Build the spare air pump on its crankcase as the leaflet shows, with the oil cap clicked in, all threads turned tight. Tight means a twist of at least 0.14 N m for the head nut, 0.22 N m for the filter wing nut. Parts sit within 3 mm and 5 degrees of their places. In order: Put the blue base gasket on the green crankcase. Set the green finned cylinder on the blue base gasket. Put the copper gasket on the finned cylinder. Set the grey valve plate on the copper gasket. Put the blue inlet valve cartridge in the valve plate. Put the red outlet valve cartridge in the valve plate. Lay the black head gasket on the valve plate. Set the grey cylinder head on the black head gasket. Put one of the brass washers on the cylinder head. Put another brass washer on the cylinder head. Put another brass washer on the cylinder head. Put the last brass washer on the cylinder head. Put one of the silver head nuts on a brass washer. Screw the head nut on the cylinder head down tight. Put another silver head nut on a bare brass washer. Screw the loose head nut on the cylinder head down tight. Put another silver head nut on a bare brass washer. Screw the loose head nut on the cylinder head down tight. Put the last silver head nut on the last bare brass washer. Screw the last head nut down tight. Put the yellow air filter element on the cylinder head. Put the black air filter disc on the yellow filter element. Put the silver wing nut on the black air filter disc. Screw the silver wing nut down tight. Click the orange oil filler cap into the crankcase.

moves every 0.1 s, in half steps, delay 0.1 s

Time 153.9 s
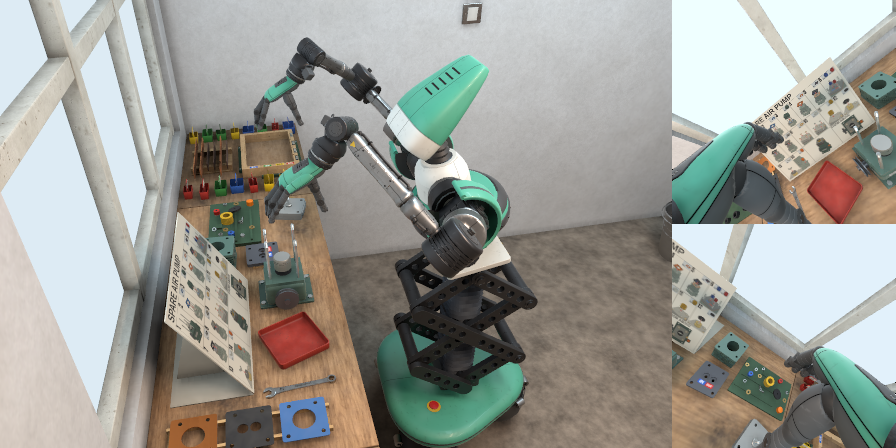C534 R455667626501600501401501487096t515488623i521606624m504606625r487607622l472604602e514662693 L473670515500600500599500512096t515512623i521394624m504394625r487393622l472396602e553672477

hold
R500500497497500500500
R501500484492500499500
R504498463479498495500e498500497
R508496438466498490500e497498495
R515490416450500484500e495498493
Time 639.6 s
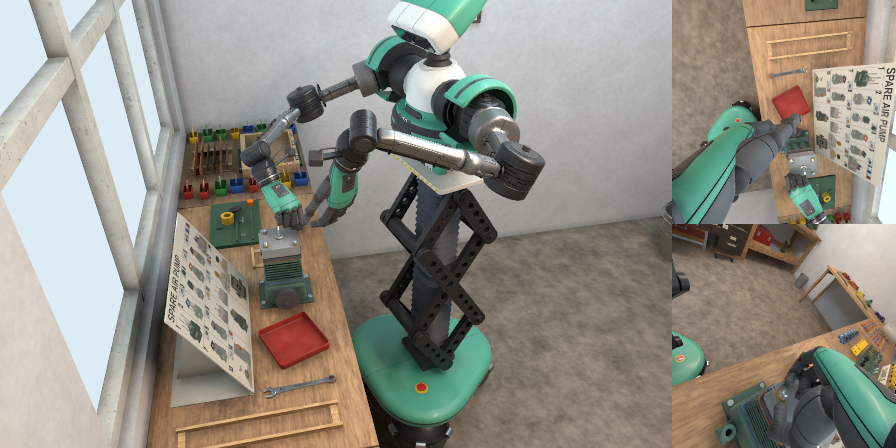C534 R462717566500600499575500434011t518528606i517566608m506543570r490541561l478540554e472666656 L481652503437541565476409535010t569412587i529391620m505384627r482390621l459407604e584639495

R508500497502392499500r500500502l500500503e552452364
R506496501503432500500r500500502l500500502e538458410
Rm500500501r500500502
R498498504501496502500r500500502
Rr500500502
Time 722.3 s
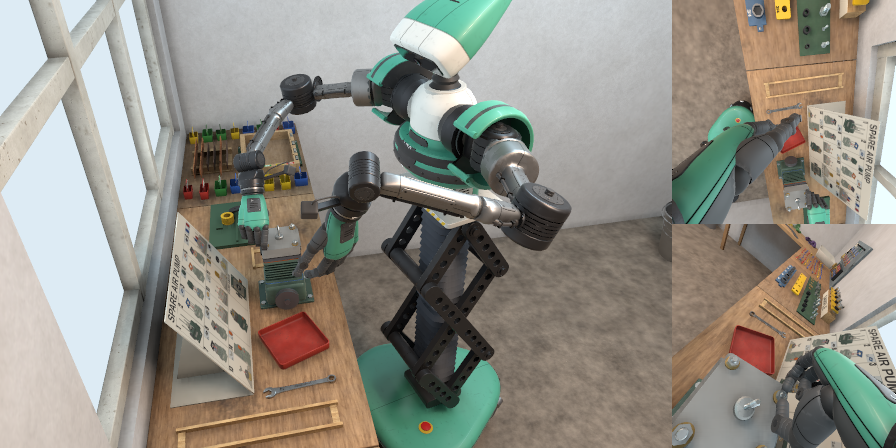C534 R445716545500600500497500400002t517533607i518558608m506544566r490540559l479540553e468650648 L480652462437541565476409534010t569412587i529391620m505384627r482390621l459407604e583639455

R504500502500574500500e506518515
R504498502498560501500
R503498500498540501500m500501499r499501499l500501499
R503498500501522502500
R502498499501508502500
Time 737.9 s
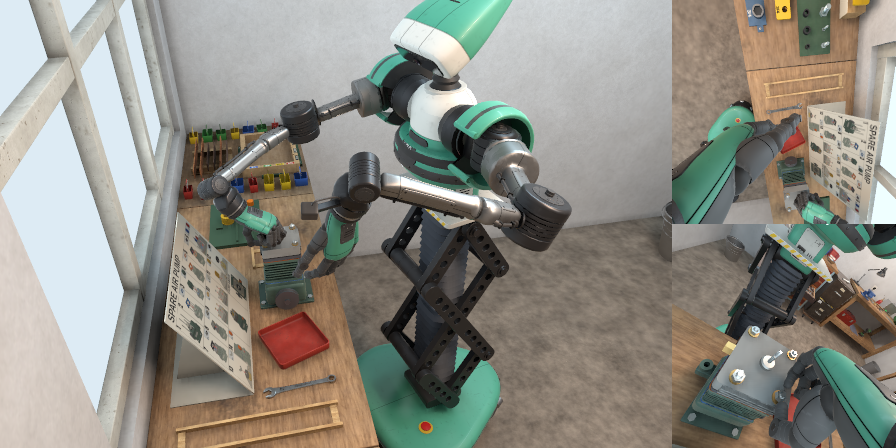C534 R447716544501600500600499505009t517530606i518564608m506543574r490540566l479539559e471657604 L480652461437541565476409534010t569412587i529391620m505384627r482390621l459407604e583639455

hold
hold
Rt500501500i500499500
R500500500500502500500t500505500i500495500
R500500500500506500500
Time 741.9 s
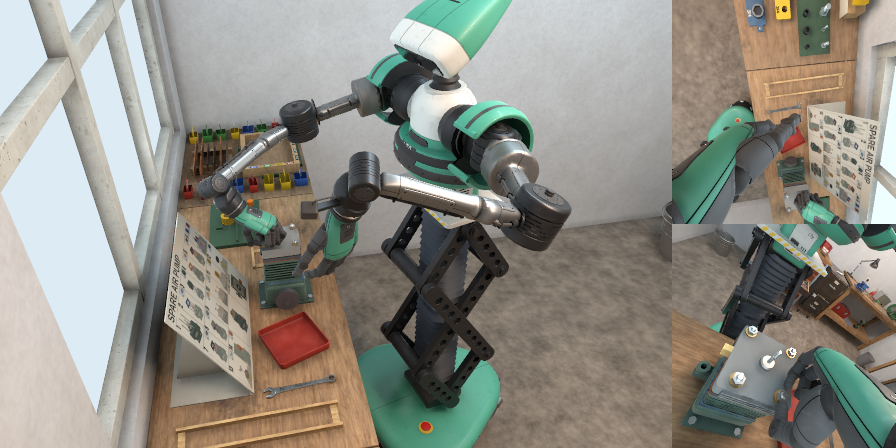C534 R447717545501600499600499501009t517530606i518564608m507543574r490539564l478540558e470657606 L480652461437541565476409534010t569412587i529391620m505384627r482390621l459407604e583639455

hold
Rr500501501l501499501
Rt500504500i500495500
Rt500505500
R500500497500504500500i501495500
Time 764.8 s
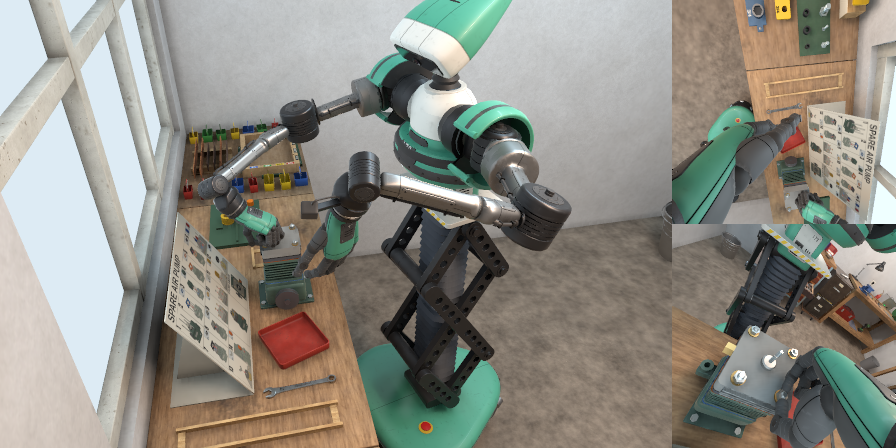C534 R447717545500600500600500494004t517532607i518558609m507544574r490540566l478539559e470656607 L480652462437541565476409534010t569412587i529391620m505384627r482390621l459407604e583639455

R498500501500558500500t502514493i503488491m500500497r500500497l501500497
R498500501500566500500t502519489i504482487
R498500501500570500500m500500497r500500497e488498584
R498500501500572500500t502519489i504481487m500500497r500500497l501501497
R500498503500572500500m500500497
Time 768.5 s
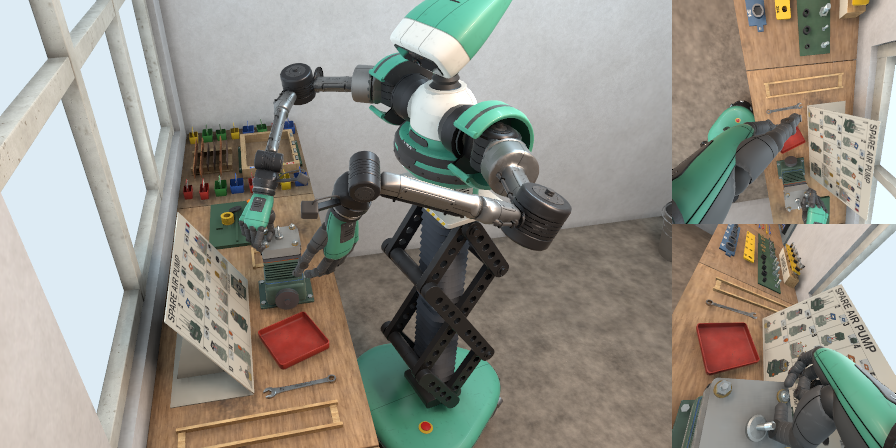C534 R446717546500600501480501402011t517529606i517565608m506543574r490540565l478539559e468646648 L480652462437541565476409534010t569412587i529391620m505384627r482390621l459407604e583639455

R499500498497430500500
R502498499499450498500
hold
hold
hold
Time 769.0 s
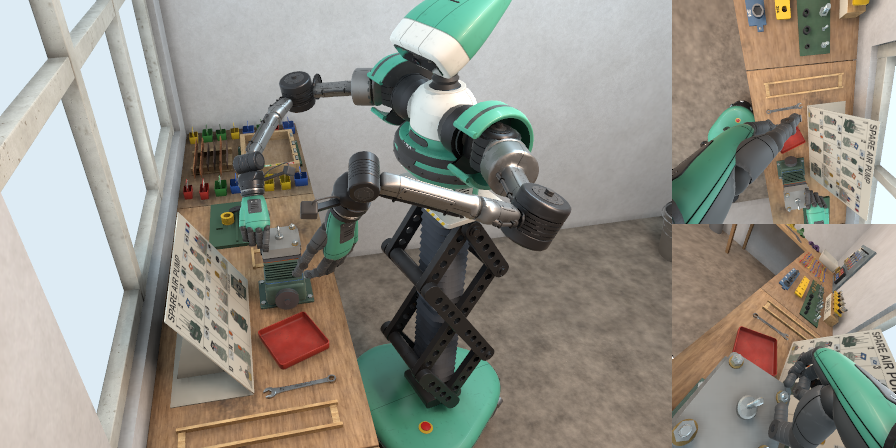C534 R446717545500600500515500401010t517529606i517565608m506543574r490540566l478539559e468651645 L480652461437541565476409534010t569412587i529391620m505384627r482390621l459407604e583639455

Rt500504500i500496500
R498500501t500505500i500495500
R497500500
Ri500495500
Ri500495500
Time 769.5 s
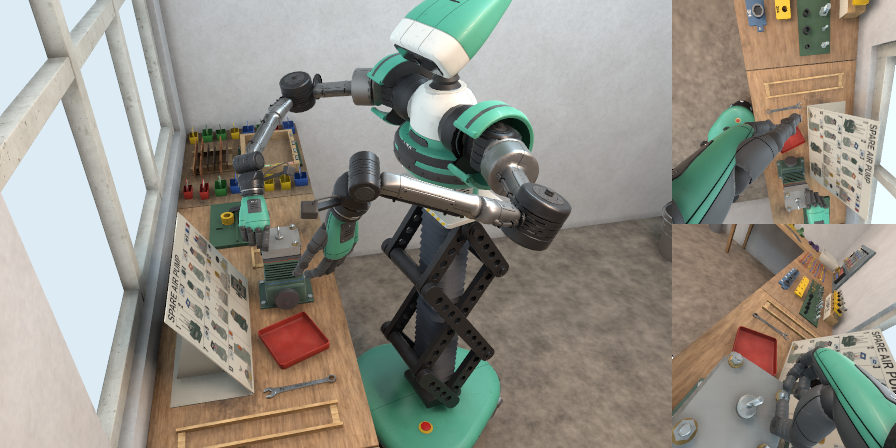C534 R446717545500600500515500401004t517533607i518561608m506543574r490540566l478539559e468651645 L480652462437541565476409534010t569412587i529391620m505384627r482390621l459407604e583639455

Rt500497500i500495500
Rt500498500i500499500
Rt501506497i501493496m500501499r500500499l501500499
Rt502517492i503485490m500500497r500500497l501500497
Rt503523486i505479484
Rm500500497r500500497
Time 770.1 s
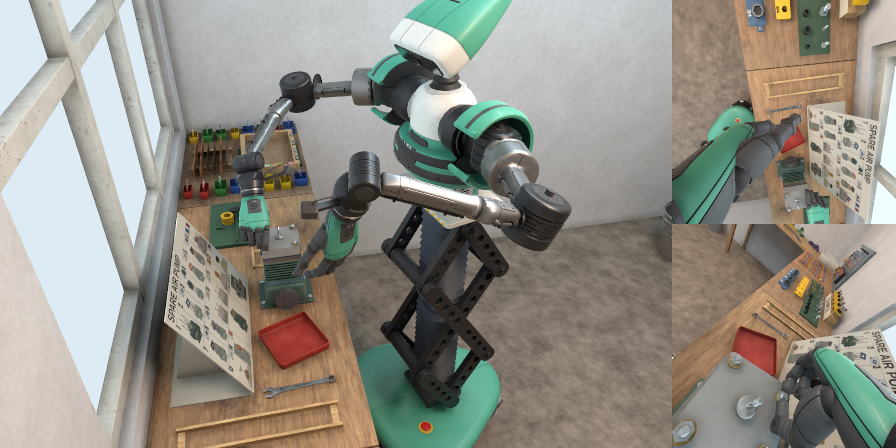C534 R446717545500600500515500401002t518534606i519557608m506543572r490540564l479539558e467651645 L480652462437541565476409534010t569412587i529391620m505384627r482390621l459407604e583639455

R501500502500498500500t503523485i505478483m500500497r500500497l500500498
R501500502500506500500m500500497l500500498
R500500500500524500500i505477483m500500497r500500497l501501498
R500500500498536501500m500500497r500500497l501501498
R500500503498542501500
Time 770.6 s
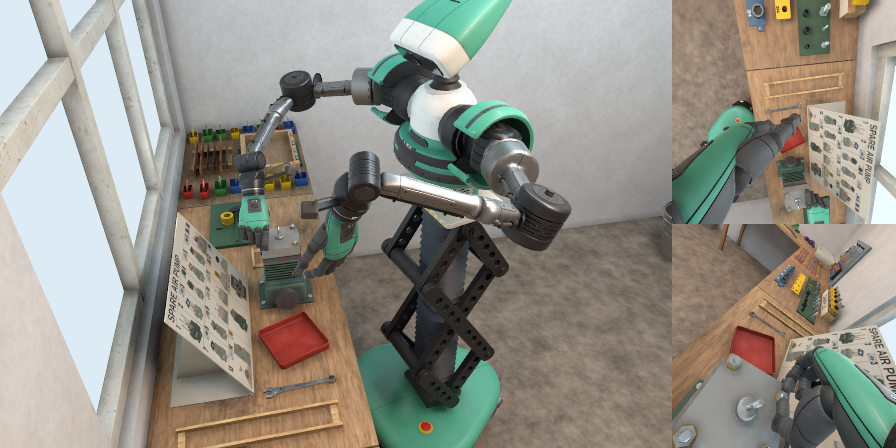C534 R446717545500600500504500400001t516534607i519557609m506543568r491540560l479540554e468649647 L480652462437541565476409534010t569412587i529391620m505384627r482390621l459407604e583639455

R500502503500544500500t505523484m500500497r499501498l500500498
R500502503500544500500
R500502503500544500500
R500502503500546500500i505477482m500501498r500501498l500501499
R498502504500540500500e499498496
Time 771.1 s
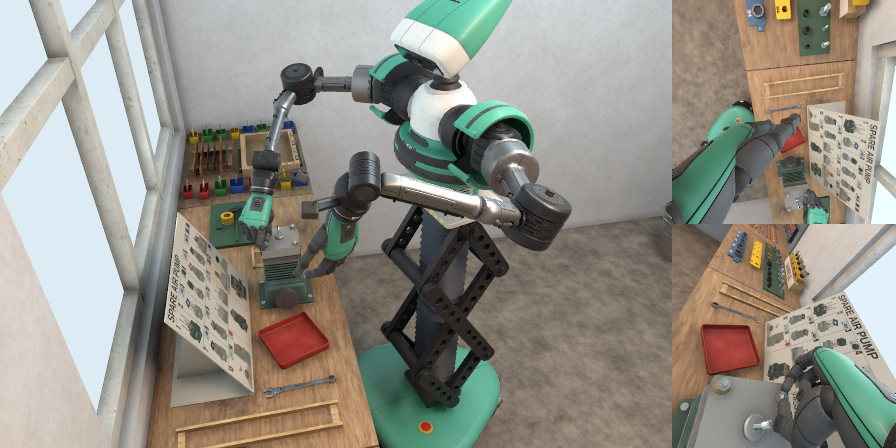C534 R446717546500600499465499406001t515534607i519558609m506543564r490541558l479540552e468646649 L480652461437541565476409534010t569412587i529391620m505384627r482390621l459407604e583639455

R498502504500522500500
Rm500501499r500502499l500501499
R497502502
R497502502502502499500
hold
hold
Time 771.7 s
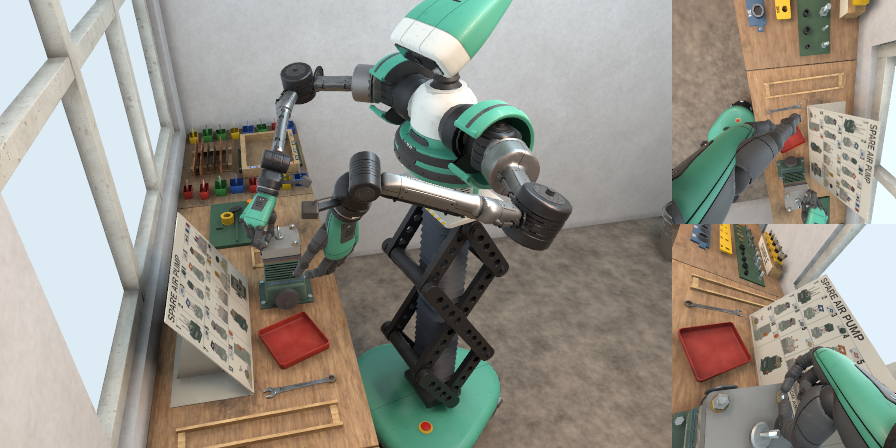C534 R446717546500600500453499412002t514534607i519558609m506545562r490543556l478542551e468646649 L480652462437541565476409534010t569412587i529391620m505384627r482390621l459407604e583639455

R498502504500498500500t505515491i502485490
R498502504502490499500t501503499i500497499
R500504503502466499500t499499500i499501500e498486494
R500504500502444499500t499498500i499502500
R499502498500432500500t499497500i499502500
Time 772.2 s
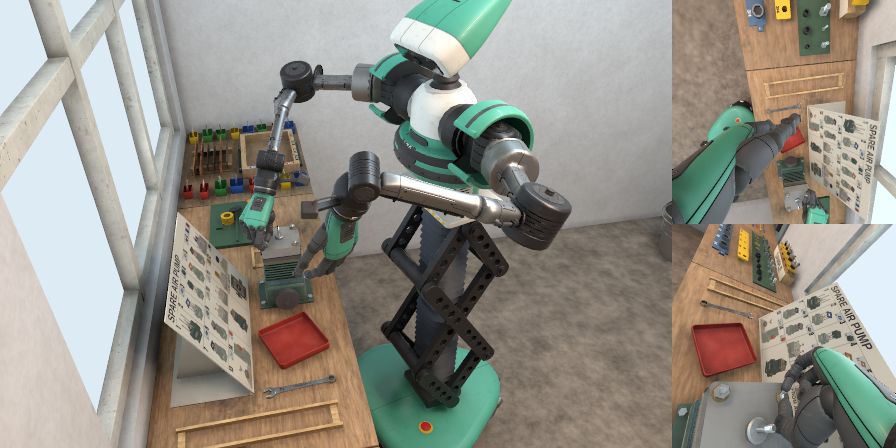C534 R446717546500600500474500403003t514534607i519559609m506545562r490543556l478542551e468644648 L480652462437541565476409534010t569412587i529391620m505384627r482390621l459407604e583639455

R499500498500426500500t500496500i500503500e499548488
R499498498499420498500t501494500i499507499m500499503r500498502l500499502e500578476
R500500497499414498500t502497500i499506499m500498507r500499504l500499503
R502500499500402500500t503499500i499503499m500499508r500498507l501498506
R502498496498398501500m500499507l500499504
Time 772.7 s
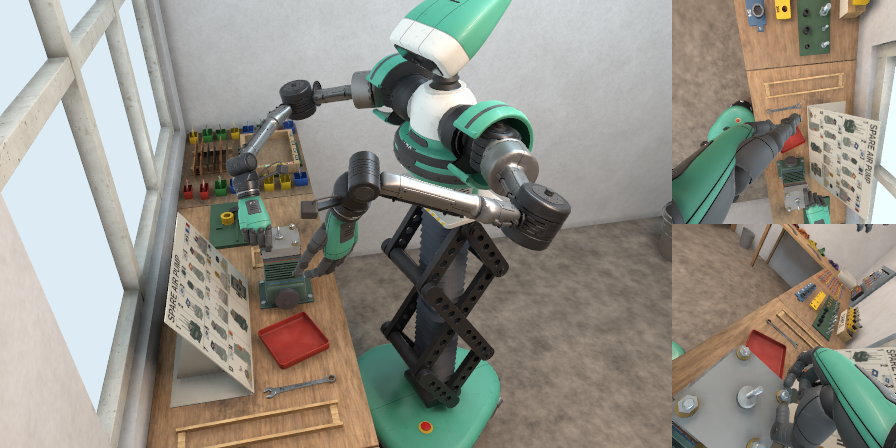C534 R446717546500600500540500408011t515528606i518566608m506543567r490542558l478541553e468656643 L480652462437541565476409534010t569412587i529391620m505384627r482390621l459407604e583640455

R502498496499432498500i500499500m500500505r500500504
R502500499500474500500r500500502l500500502
Rr500500502
Rm500500501
Rr500500502l500500501
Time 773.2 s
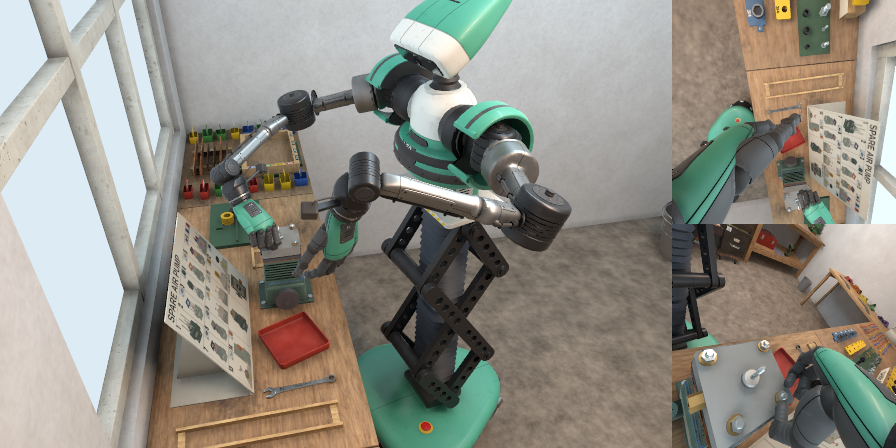C534 R446717545500600500573500432010t517529606i518565608m506543573r490541564l478540558e467659630 L480652461437541565476409534010t569412587i529391620m505384627r482390621l459407604e583639455

Rr500499501
Rt501505500i501495500r500499501l501499502
hold
R500498500i500495500
Rt500499500i500495500
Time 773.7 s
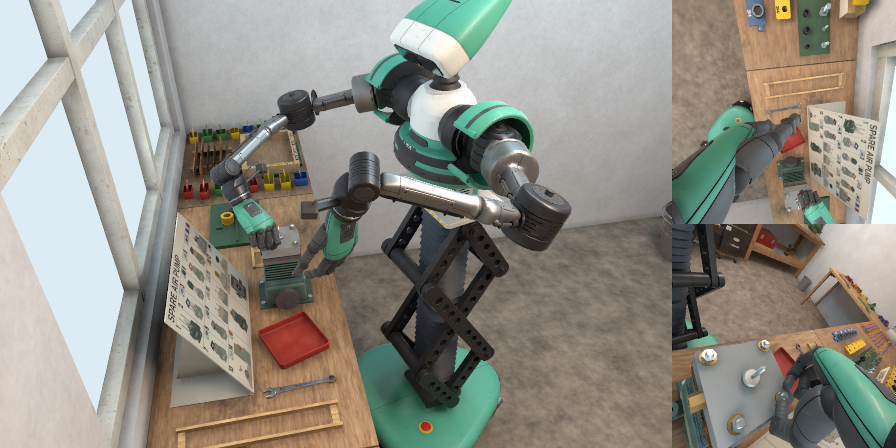C534 R446717545500600500573500431004t518533607i518560608m506543574r490540566l479539560e467659630 L480652461437541565476409534010t569412587i529391620m505384627r482390621l459407604e583639455

Rt500497500i500495500
Ri501494500
Rt500504498i501496497l500500499
Rt501514493i502488491m500501498r500501498l500500498
Rt502522488i504482485m500500497r500500497l500500497
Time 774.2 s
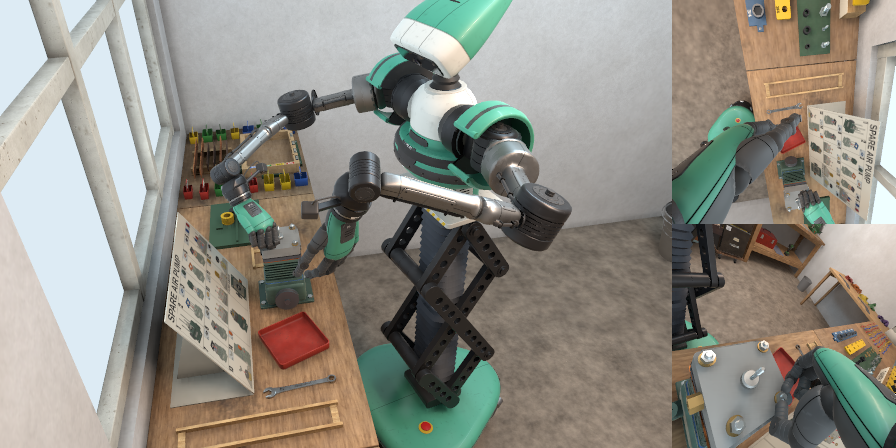C534 R446717545500600500573500431003t518532606i519556608m506543574r490540566l479539559e467658630 L480652461437541565476409534010t569412587i529391620m505384627r482390621l459407604e583639455

Rt503522487i502480485m500500497
Rt503524485i498480485m500500497r500500497l501501497
Ri502478484m500500497r500500497
R496502498500510500500i504478483m500500497l501501498
R496502498500528500500t506523484m500500497r500500497l500500498
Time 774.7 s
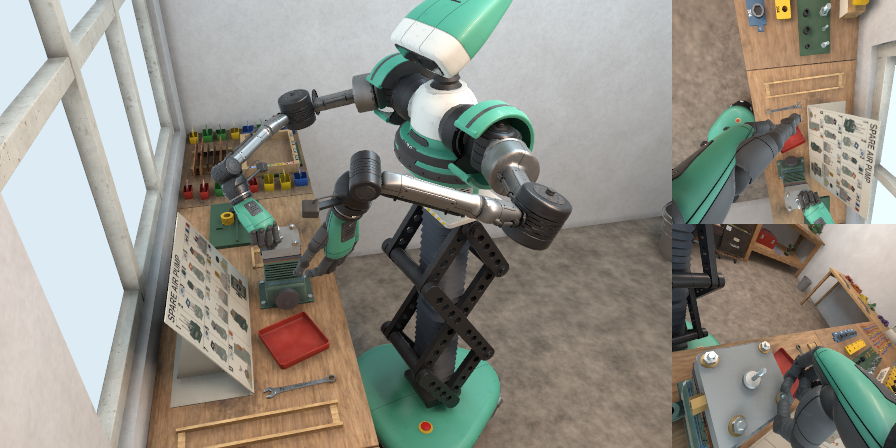C534 R447717545500600500572500431001t515534607i520557608m506543569r491540561l479540555e467658630 L480652462437541565476409534010t569412587i529391620m505384627r482390621l459407604e583639455

R494502499500542500500
R496502501500548500500m500500497r499500497l500500498e502492545
R494502499500550500500
R494504499500550500500
R494504499498550501500t509523483m500501498r500501499l500501499
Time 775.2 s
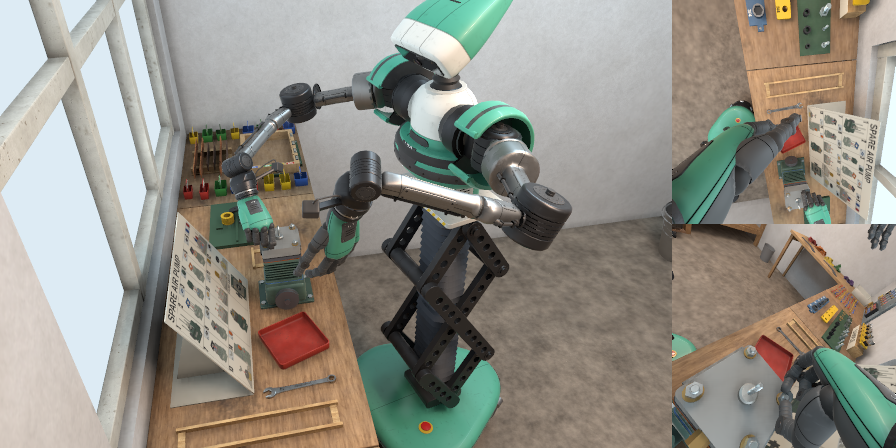C534 R447717546500600501537500407001t512534607i519557609m506543565r490540558l479540552e468657642 L480652462437541565476409534010t569412587i529391620m505384627r482390621l459407604e583640455

R493504500498550501500
R493504500499540498500e502484520
Rt512523483m500501499r500501499l500501499
hold
hold
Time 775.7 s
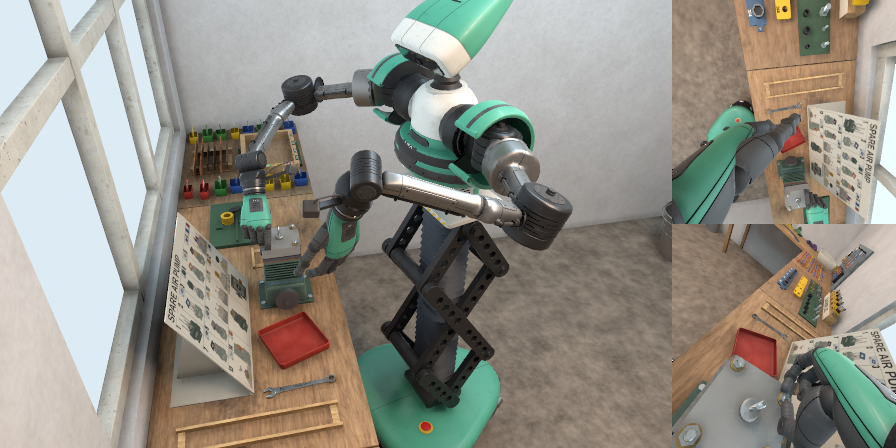C534 R447717546501600500513500401002t511534607i519557609m506545563r490541556l478542551e468654646 L480652462437541565476409534010t569412587i529391620m505384627r482390621l459407604e583639455

Rt513524482i505478483r500502499
Rt507513492i502487492r500501500
Rt499500500i500499500r500499500
Rt498499500i501501500
R489504498t498498500i501502500r500499500
R492504499500502500500t498497500i500503500
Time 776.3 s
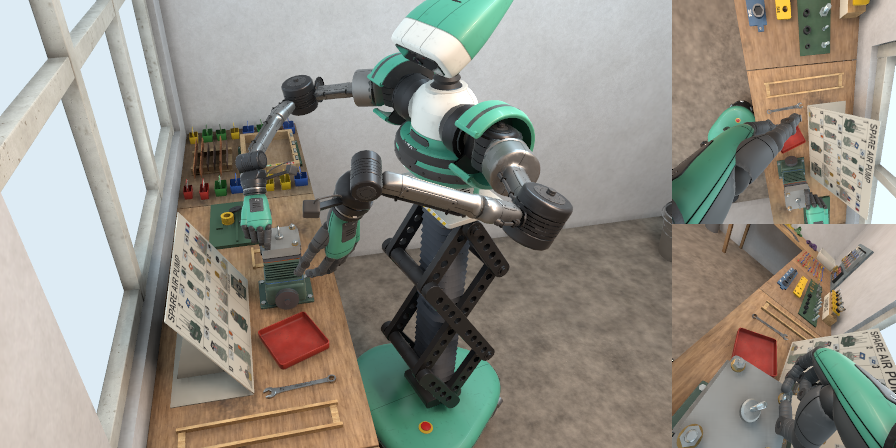C534 R447717546500600500513500401004t512533607i519558609m506545562r490541556l478542551e468654646 L480652462437541565476409534010t569412587i529391620m505384627r482390621l459407604e583639455

Rt499497500i500503500
Rt502496499i499506499m500499504r500499502l500499503
Rt505498500i499504499m500498507r500499506
Rt506500500m500499508r500499505l501498506
Rt504501500m500499507l500499503
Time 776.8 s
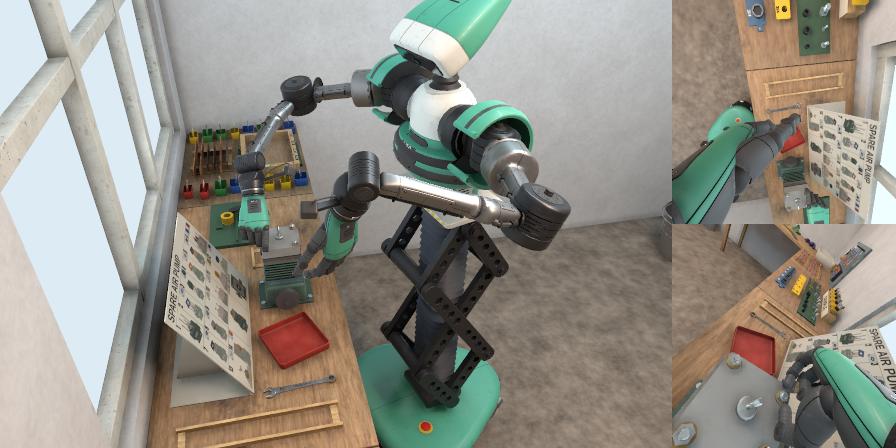C534 R446717546500600500512500401010t514529607i518564608m506544568r490540560l478541554e468654646 L480652462437541565476409534010t569412587i529391620m505384627r482390621l459407604e583639455

R498490501m500500505r500501504l500500503
R498476501t501500499l500500502
R500464500r500501503
R500458500t501500500r500500502
R500464500l500500501
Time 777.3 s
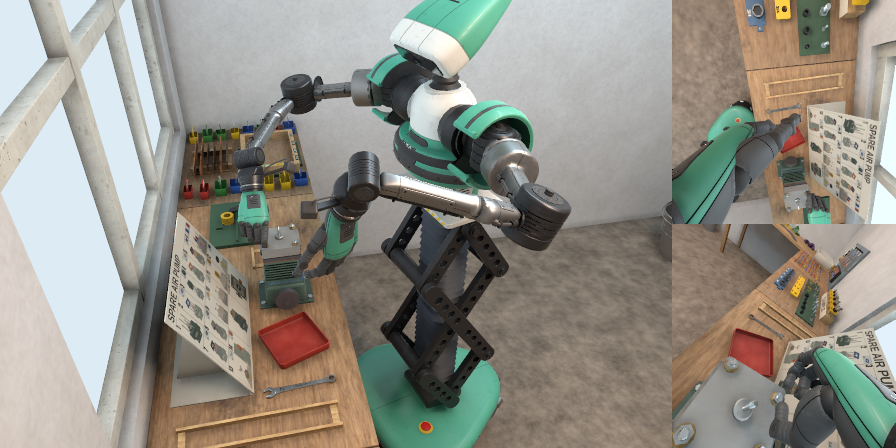C534 R446712546500600500512500401009t517530606i518564608m506543574r490541565l478540558e468652647 L480652462437541565476409534010t569412587i529391620m505384627r482390621l459407604e583639455

hold
hold
R500500500l501499501
hold
Rt500499501i499501502m500500501
Rt501493509i499509511m499501512
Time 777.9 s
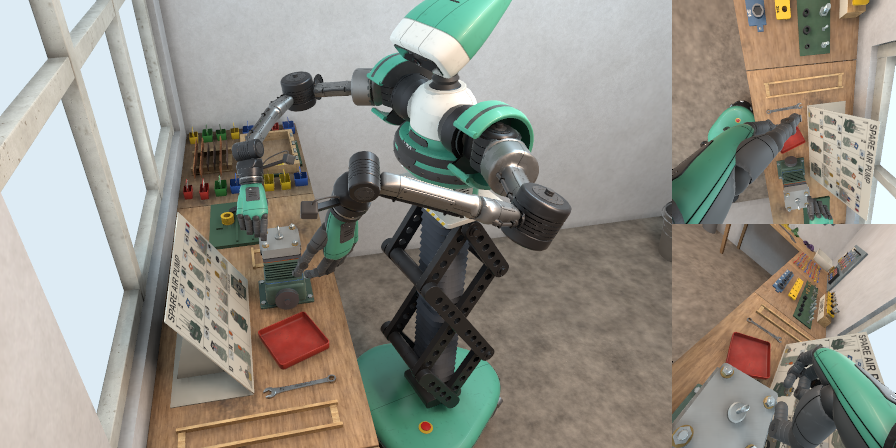C534 R446709545501600500512500401010t517529607i518565609m506543574r491540566l479539560e468651647 L480652462437541565476409534010t569412587i529391620m505384627r482390621l459407604e583639455

Rt501479517i501525517m499509532
Rt500467516i505535513m498537547
Rt500467508i504528505m500560538
Rt497479500i505515499m501546519
Rt497490497i503505498m501529502
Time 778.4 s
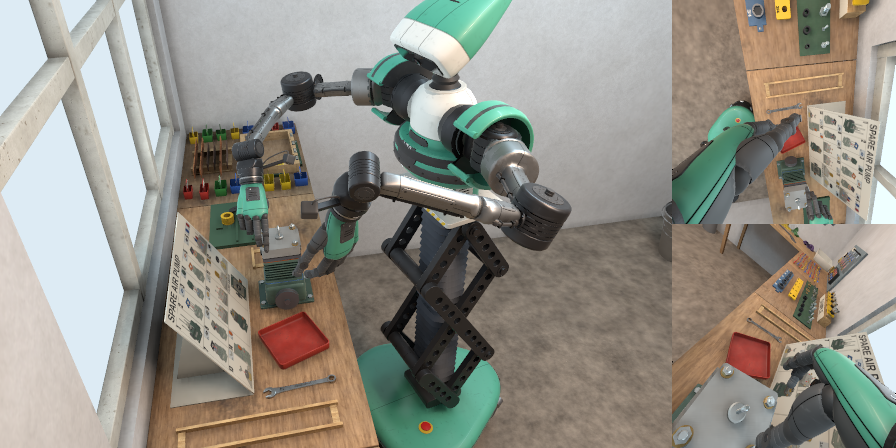C534 R446709545500600500512500401087t518493625i521603625m505588626r491540566l479539560e468651647 L480652462437541565476409534010t569412587i529391620m505384627r482390621l459407604e583639455

Rt498496499m501511499
hold
R489492505498502501500t500510501i500497500m500493500
R469478514496508501500t500516502i500492500m500488500
R446462528493514500500t499516501i500492499m500488500
